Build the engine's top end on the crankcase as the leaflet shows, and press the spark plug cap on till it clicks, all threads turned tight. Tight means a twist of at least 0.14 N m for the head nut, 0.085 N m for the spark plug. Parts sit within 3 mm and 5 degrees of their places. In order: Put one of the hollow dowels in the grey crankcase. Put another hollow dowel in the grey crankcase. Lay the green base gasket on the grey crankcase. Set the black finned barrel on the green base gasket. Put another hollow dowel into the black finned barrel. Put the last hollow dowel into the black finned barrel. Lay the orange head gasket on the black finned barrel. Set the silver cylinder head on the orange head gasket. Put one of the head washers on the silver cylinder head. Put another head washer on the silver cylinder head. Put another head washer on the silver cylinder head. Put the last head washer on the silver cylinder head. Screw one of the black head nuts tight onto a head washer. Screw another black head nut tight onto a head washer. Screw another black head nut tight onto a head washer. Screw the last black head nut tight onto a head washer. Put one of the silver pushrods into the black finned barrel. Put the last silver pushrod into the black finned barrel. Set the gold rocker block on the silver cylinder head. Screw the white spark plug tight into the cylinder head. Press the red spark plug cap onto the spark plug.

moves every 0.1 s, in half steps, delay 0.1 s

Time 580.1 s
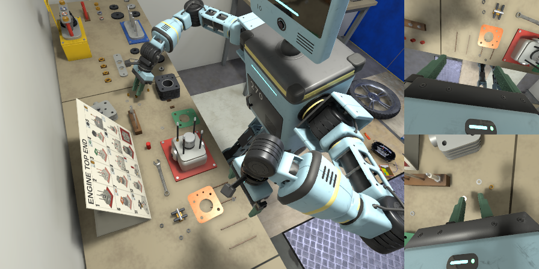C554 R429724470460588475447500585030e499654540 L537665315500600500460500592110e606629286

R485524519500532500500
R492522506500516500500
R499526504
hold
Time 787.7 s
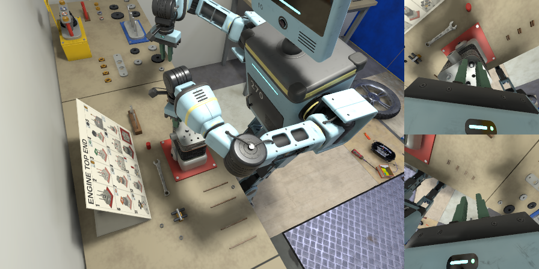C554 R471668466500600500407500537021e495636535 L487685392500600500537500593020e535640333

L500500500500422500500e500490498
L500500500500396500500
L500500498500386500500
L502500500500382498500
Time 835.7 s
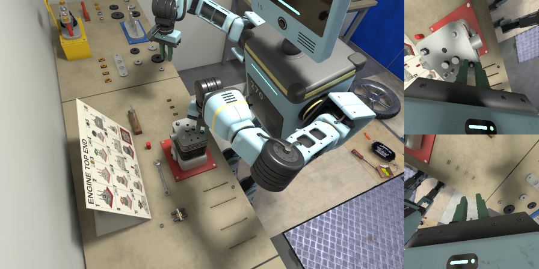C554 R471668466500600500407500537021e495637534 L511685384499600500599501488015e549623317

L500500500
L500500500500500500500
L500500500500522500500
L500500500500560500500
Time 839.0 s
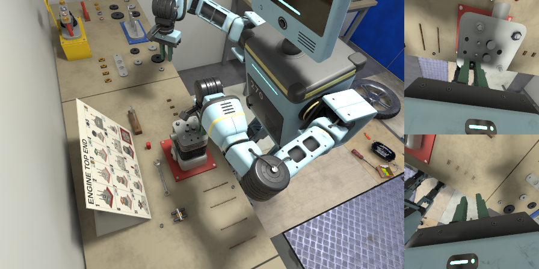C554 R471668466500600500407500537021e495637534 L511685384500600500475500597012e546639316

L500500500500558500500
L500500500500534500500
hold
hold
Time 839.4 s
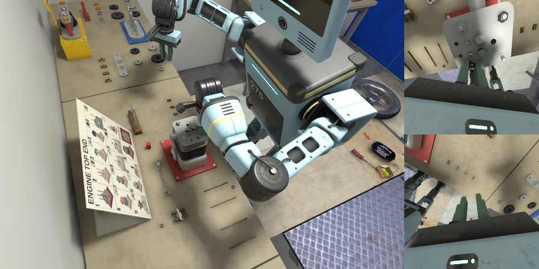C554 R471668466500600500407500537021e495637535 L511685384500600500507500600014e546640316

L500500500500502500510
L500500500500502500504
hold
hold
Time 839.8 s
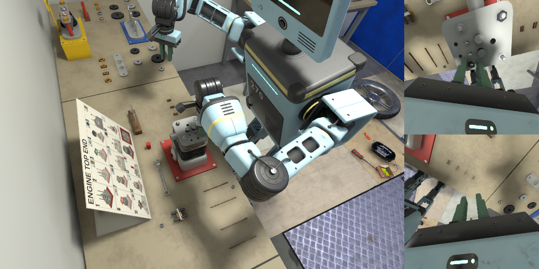C554 R471668466500600500407500537021e495637535 L511685384500600500508500600018e546640316

hold
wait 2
L500482500
L500462500500496500500
L500452498500474500500e504464501
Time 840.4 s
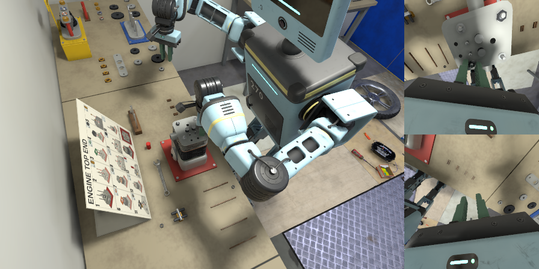C554 R471668466500600500407500537021e495637534 L511683384500600500508500600018e546638316

L499454496500450500509
L496466491500428500500
L494482484500414500500
L488498474500408500500
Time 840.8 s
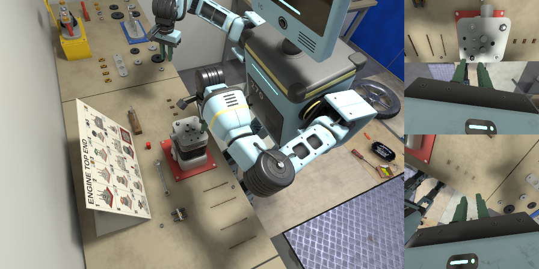C554 R471668466500600500407500537021e495637535 L510674383500600500467500594027e547632316

L483508467500406500500
L481520458500406498500e520496478
L479528452500408500500
L475534442500408500500
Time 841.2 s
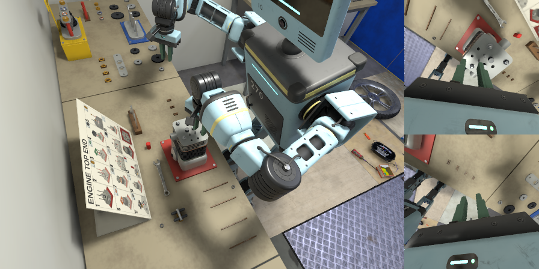C554 R471668466500600500407500537021e495637535 L507677375500600500414500551027e551631312

L472540438500408500500
L467548430500408500500
L466552426500408500500
L464558417500408500500
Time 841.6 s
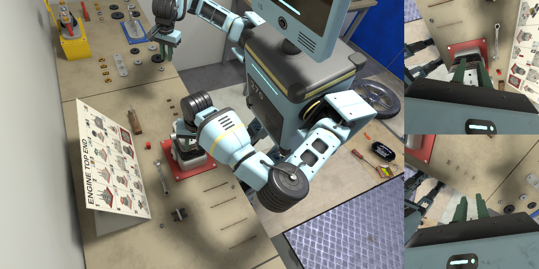C554 R471668466500600500407500537021e495637535 L500686361500600500401500485027e555637306

L462564412500408500500
L459570408500408500500e513526487
L455572405500408502500
L456574401498410501500
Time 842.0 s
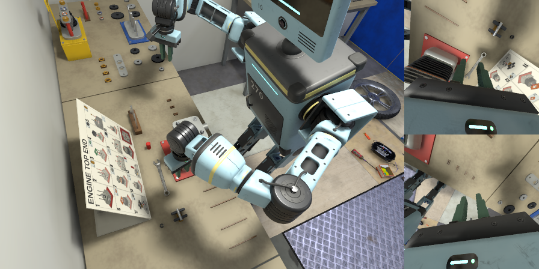C554 R471668466500600500407500537021e495636535 L492700342501600501434501425027e558643303

L456578401498410500500
L457576405500414500500
L459572414500418502500
L466560428498428501500
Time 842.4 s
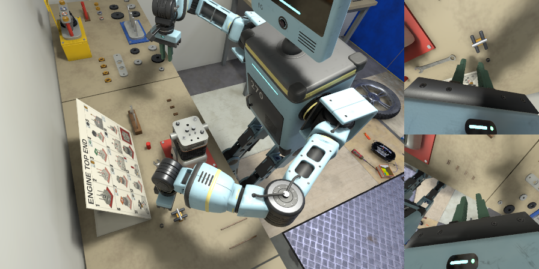C554 R471668466500600500407500537021e495636535 L484714323501600501486501401027e557650304

L474550446498438501500
L483538467500452502500
L490528483500466502500
L496524493500482500500
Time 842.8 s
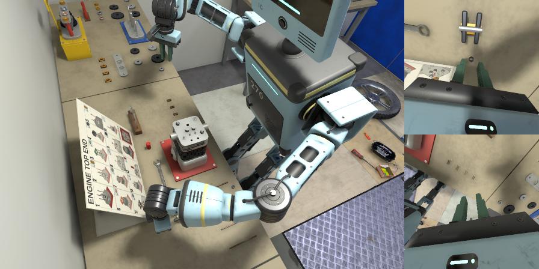C554 R471668466500600500407500537021e495636535 L478726310500600500535500407027e553657309

L498522500
L500514502
hold
L500500500
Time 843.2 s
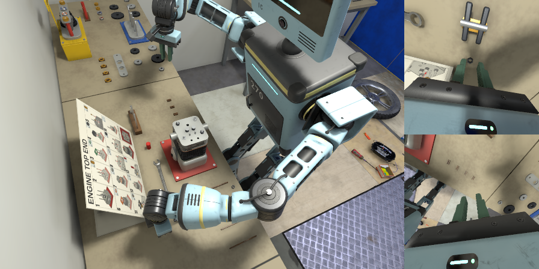C554 R471668466500600500407500537021e495636535 L478730310500600500540500408027e553658310

hold
hold
L500502502500494500500
L501504506498484500500
L500506508498478501500
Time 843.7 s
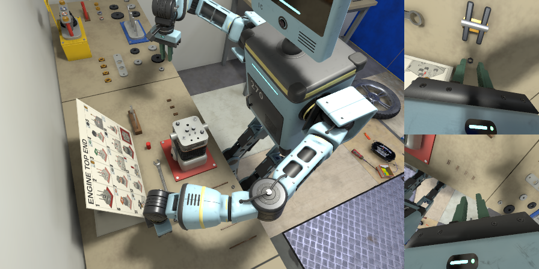C554 R471668466500600500407500537021e495636535 L478731310500600500545500411027e553659310

L501508506500484502500
L501510502
L500512500
L498512500
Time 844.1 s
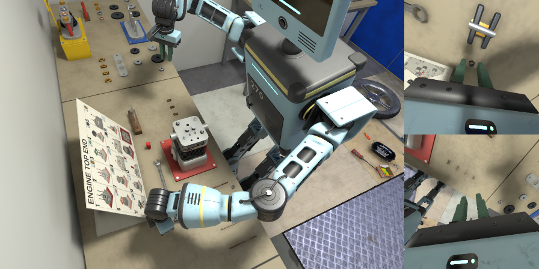C554 R471668466500600500407500537021e495636535 L478733311500600500551500414027e553660310

L500510500
L500510500
L500512500
L500512500
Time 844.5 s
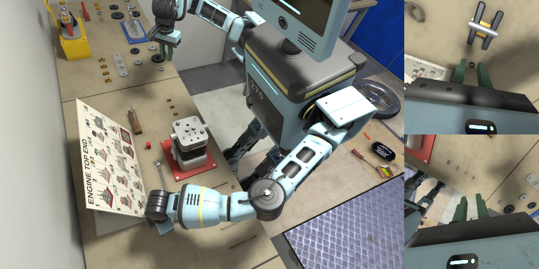C554 R471668466500600500407500537021e495636535 L478734311499600500551500414027e553660310

L500500500
hold
hold
hold
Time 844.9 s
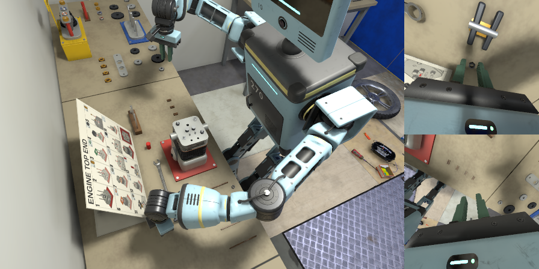C554 R471668466500600500407500537021e495636535 L478734311500600500551500414027e553660310

hold
hold
L500498500
L500496500
hold
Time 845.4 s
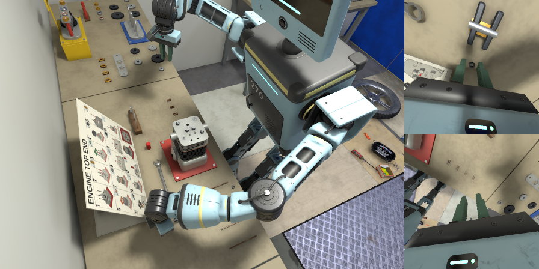C554 R471668466500600500407500537021e495636535 L478734311500600500551500414027e553660310

hold
hold
L500500500500500500474
hold
hold
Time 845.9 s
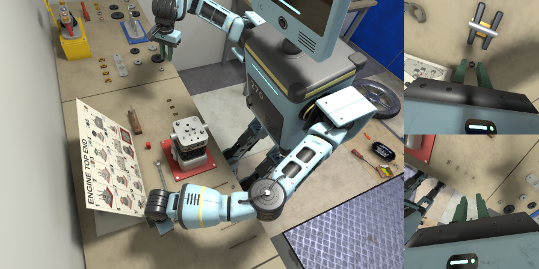C554 R471668466500600500407500537021e495636535 L478734311500600500551500414013e553660310

hold
hold
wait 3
L500480500
L502456500
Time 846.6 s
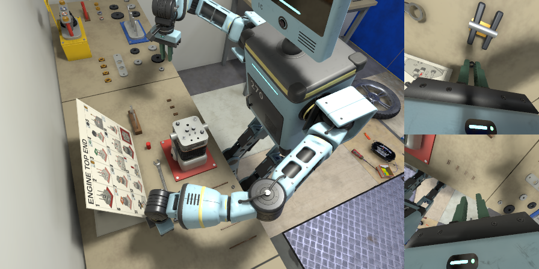C554 R471668466500600500407500537021e495636535 L478733311500600500551500414012e553660310

L502420509500494500500
L506394524500486498500
L512380546500480498500
L520386569500476498500
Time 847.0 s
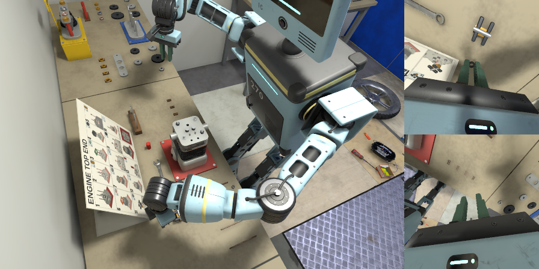C554 R471668466500600500407500537021e495636535 L479715315500600499557500418012e555652307

L526400587500472500500
L531410600502470500500
L533424611502470499500
L535434620500470498500e483462519
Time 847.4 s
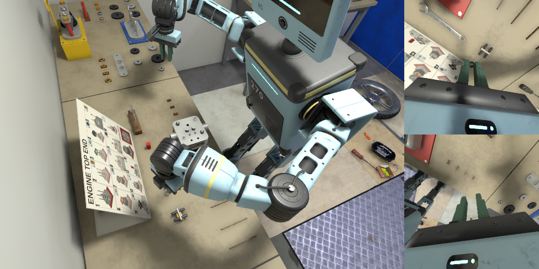C554 R471668466500600500407500537021e495636535 L486692337499600499574500433012e556640305

L535444626500470498500e475462527
L537452628502468499500e471466534
L538460631502466499500e465470543
L538464631502466499500
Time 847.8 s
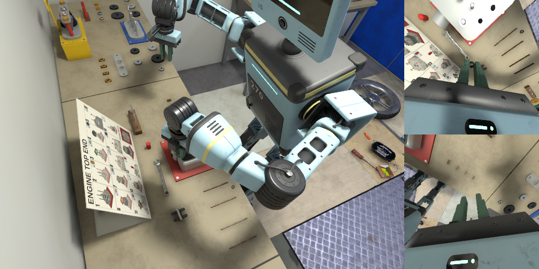C554 R471668466500600500407500537021e495637535 L492682360499600499587500450012e552634310

L540474631502466499500
L537476626502466499500
L533486611500468498500
L528494589500472498500
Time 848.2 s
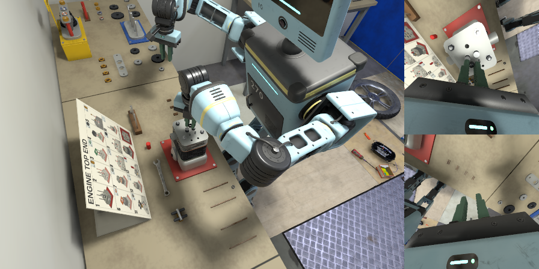C554 R471668466500600500407500537021e495636535 L501676390500600499597500476012e542627325

L520504560502476500500
L512512536502480500500
L504518515
L501522504
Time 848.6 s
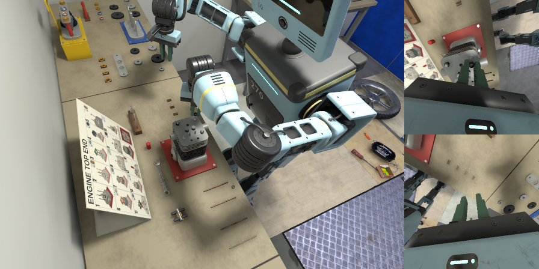C554 R471668466500600500407500537021e495636535 L504678399500600500599500489012e539627330

L500516502
hold
hold
hold
hold
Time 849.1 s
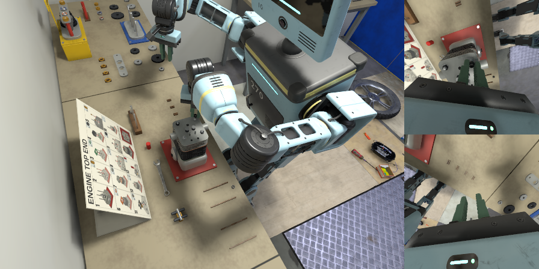C554 R471668466500600500407500537021e495636535 L504680399500600500599500489012e538628330

L498502500
L498504500
L500508502
L500510502
L500512500
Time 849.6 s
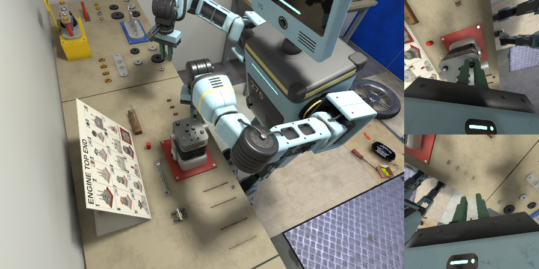C554 R471668466500600500407500537021e495636535 L504682400500600500599500489012e538629331

L500512500
L500512500
L500512500
L500510500
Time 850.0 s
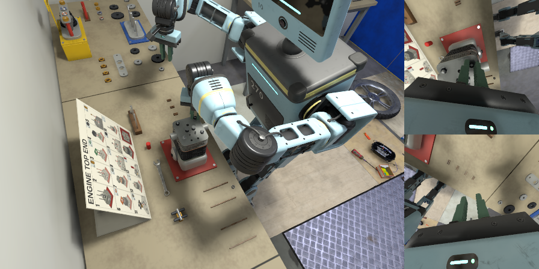C554 R471668466500600500407500537021e495636535 L504684400500600500599500489012e538630330

L500500500
hold
hold
hold
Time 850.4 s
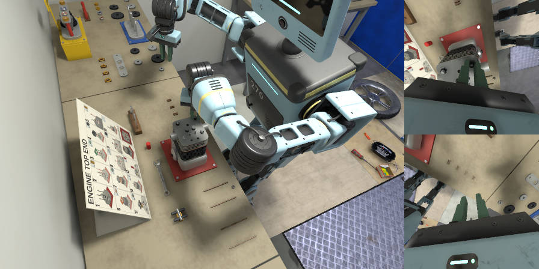C554 R471668466500600500407500537021e495636535 L504684400500600500599500489012e538630330

hold
hold
L498500500500538500500
L498500500500580500500
L498500500500604500500
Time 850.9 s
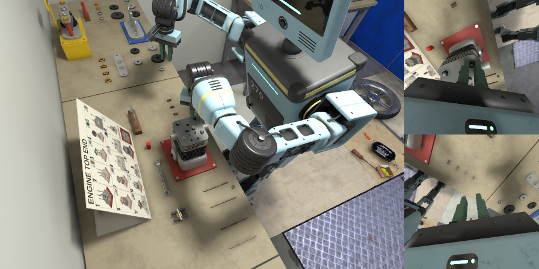C554 R471668466500600500407500537021e495636535 L504684400501600500592499462012e538631330

L498500500500614502500
L498500500501618502500
L498500500501620502500
L498500500500620502500
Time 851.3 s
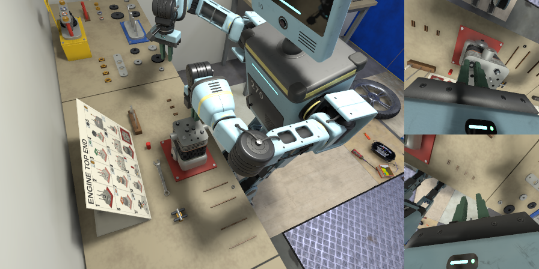C554 R471668466500600500407500537021e495636535 L504684399500600500531500405012e537634330

L498500500500620502500
L498500500500618500500
L498500500502618500500
L498500500502620500500
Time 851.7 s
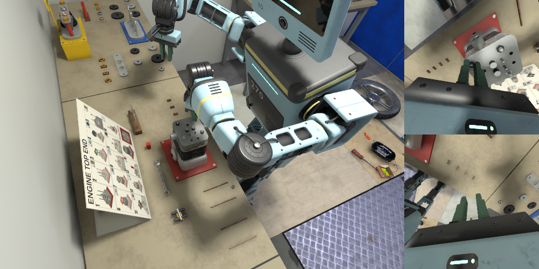C554 R471668466500600500407500537021e495636535 L504684399501600500456500410012e537636330

L498500500501620502500
L498500500500620502500
L498500500500620502500
L498500500500620500500
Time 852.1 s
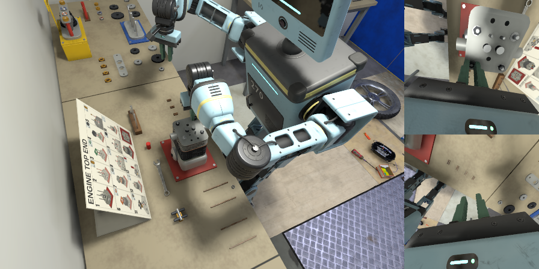C554 R471668466500600500407500537021e495636535 L504684399500600500401500489012e537639330

L498500501502620500500
L498500501501620502500
L498500501501618502500
L498500501500620502500
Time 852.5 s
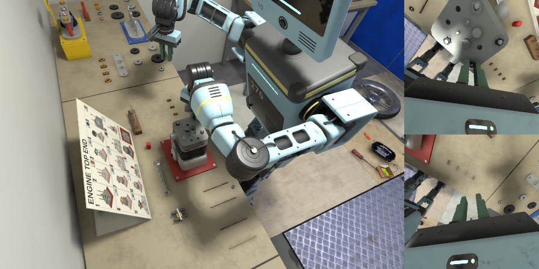C554 R471668466500600500407500537021e495636535 L504684399500600500429500570012e536641331

L500500502500620500500
L500500502500620500500e500500500
L500500502501620502500
L500502500501618502500
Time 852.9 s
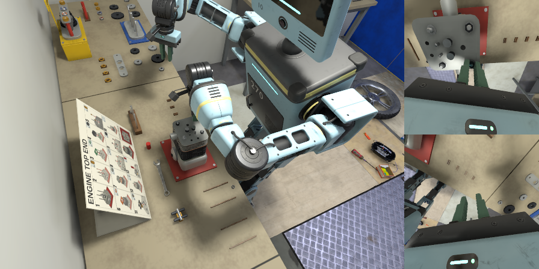C554 R471668466500600500407500537021e495636535 L504684399500600500510500599012e536642331

L500502500500610500500
L500500500500570500500
hold
hold
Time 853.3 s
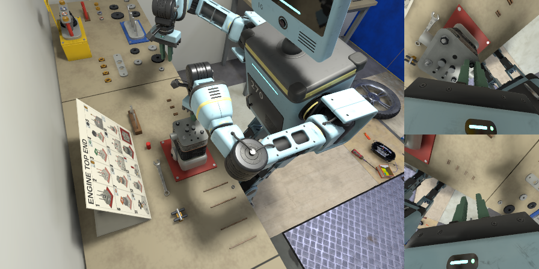C554 R471668466500600500407500537021e495636535 L504684400500600500559500581012e536643331

L500500500500500500500
L500500500500500500510
L500500500500500500508
hold
hold
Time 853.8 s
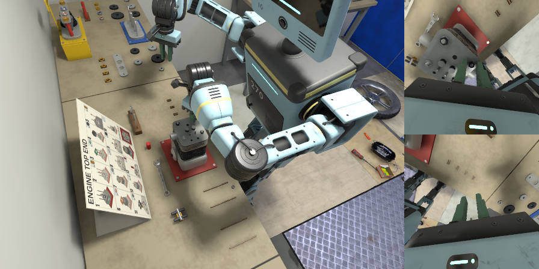C554 R471668466500600500407500537021e495636535 L504684400500600500559500581020e536643331

L500500500500494500500
L500500500500460500500
L500500500500422500500e502486499
L500500500500396500500e505464495
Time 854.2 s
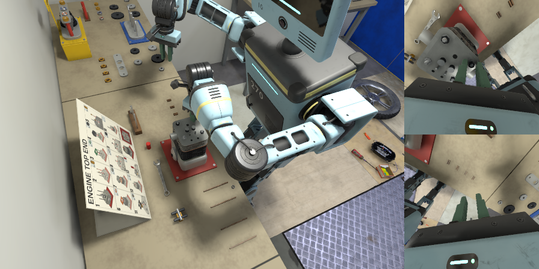C554 R471668466500600500407500537021e495636535 L504684400500600500541500591020e536641331

L500500500500386498500
L500502500500382498500
L500500500500380498500e502486499
L500498500500380500500
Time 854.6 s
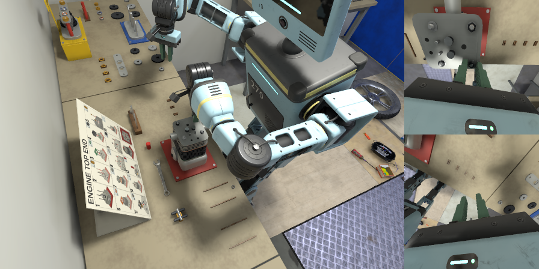C554 R471668466500600500407500537021e495636535 L504684400500600500460500592020e537636330

L500500500500380500500
L500500500500380498500
L500500500500380498500
L500500500500380500500
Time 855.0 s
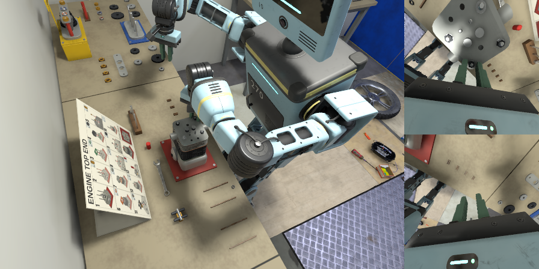C554 R471668466500600500407500537021e495636535 L504684399500600500403500526020e537634330

L500500500500380500500e502480500
L500500500500380500500
L500500500500380500500
L500498500500382498500
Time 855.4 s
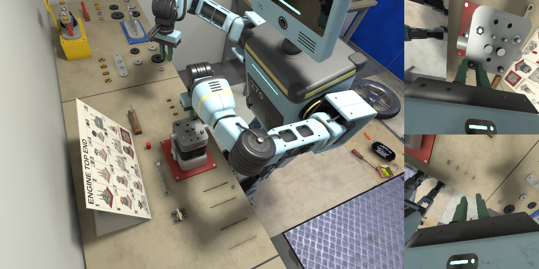C554 R471668466500600500407500537021e495636535 L504684400500600500419500441020e538631330

L500498500500380498500
L500500500500380500500
L500502500500380500500
L500500500500380498500e503478505
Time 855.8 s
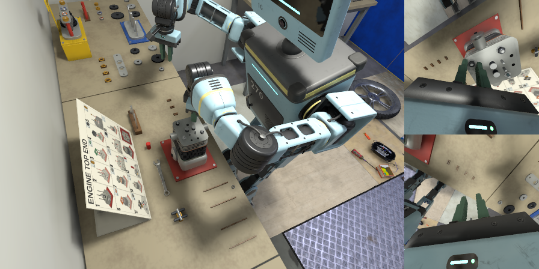C554 R471668466500600500407500537021e495636535 L504684399500600500494500400020e538628330

L500500500500380498500
L500500500500380500500
L500500500500382500500
L500500500500382498500
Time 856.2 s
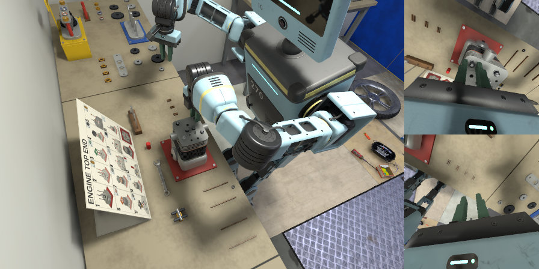C554 R471668466500600500407500537021e495636535 L504684399500600500574500433020e539623331

L500500500500390498480
L500500500500432500500
L500498502500474500500
hold
